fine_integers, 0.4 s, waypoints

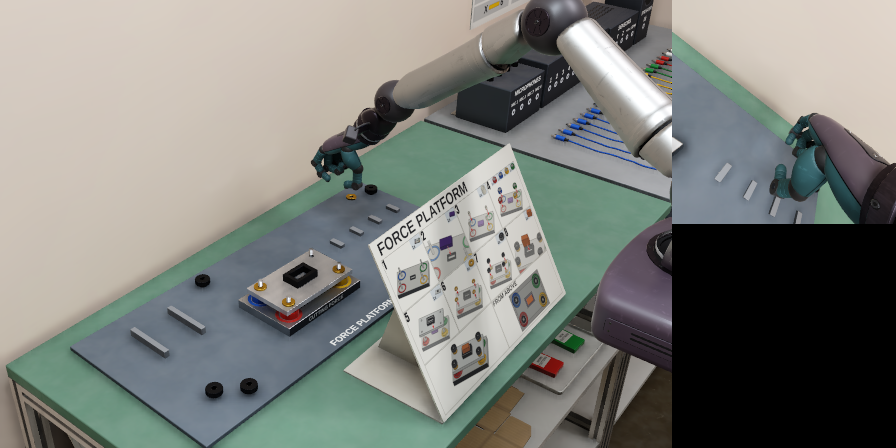R 761 -54 104, 0 2 -100, 100 5 0, 20, tips 16 23 106, 17 71 108, 6 44 74, -10 40 66, -22 40 59. Base. Camera -166 1122 951, 53 -66 -53, -78 -62 1
76086,-5398,10408,-21552,-22676,-167,1980,1646,2260,10629,1669,7114,10789,639,4368,7428,-977,3997,6584,-2184,3955,5948,0,0,0

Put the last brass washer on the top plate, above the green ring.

80641,-16161,7610,-23800,-20710,-210,1981,1641,2268,10629,1656,7126,10793,640,4369,7439,-979,3988,6582,-2171,3956,5957,-2,2,0
